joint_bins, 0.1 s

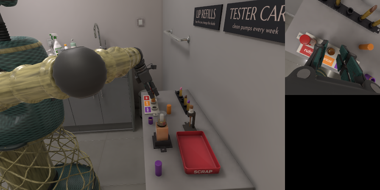R joints 105 20 80 110 -101 -74 -105, 692 134 74, 37 11 -92, 30 -95 1, 36. Torso joints 549. Camera 734 -711 473, -11 89 -44, 99 9 -5

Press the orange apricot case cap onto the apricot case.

133 129 131 126 134 125 126 81 126
